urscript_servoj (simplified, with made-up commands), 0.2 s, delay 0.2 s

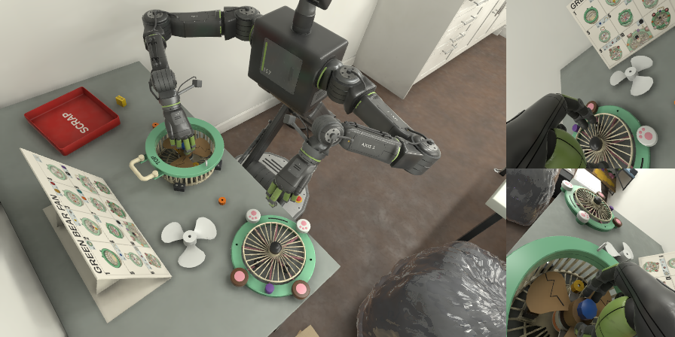R joints 86 41 -89 102 96 -54 -16, 468 -65 96, -1 -1 -100, 29 96 -2, 35, tips 15 22 125, 24 72 125, 6 72 126, -10 40 66, -21 40 59. L joints 83 77 -66 124 72 -79 47, 439 315 199, 0 0 -100, -100 0 0, 54, tips 15 -12 124, 24 -81 125, 6 -81 125, -10 -40 66, -21 -39 60. Torso joints 359. Base. Camera 921 536 962, -50 -35 -79, -68 72 12
right: servoj([1.4970, 0.7181, -1.5460, 1.7761, 1.6759, -0.9486, -0.2715])
right: rq_move(161)
right: set_thumb([0.015, 0.022, 0.125])
right: set_index([0.024, 0.072, 0.125])
right: set_middle([0.006, 0.072, 0.126])
right: set_ring([-0.010, 0.040, 0.066])
right: set_little([-0.021, 0.040, 0.059])
left: servoj([1.4476, 1.3483, -1.1451, 2.1662, 1.2503, -1.3856, 0.8125])
left: rq_move(113)
left: set_thumb([0.015, -0.012, 0.124])
left: set_index([0.024, -0.081, 0.125])
left: set_middle([0.006, -0.081, 0.125])
left: set_ring([-0.010, -0.040, 0.066])
left: set_little([-0.021, -0.039, 0.060])
set_torso([0.359])
set_base([0.000, 0.000, 0.0000])

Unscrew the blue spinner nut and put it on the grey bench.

right: servoj([1.5680, 0.7153, -1.6455, 1.9978, 1.1141, -1.0142, 0.7643])
right: rq_move(163)
right: set_thumb([0.014, 0.022, 0.125])
right: set_ring([-0.010, 0.041, 0.066])
right: set_little([-0.022, 0.039, 0.060])
left: servoj([1.4465, 1.3474, -1.1460, 2.1647, 1.2488, -1.3844, 0.8123])
left: set_index([0.024, -0.082, 0.125])
set_base([0.000, 0.000, -0.0001])
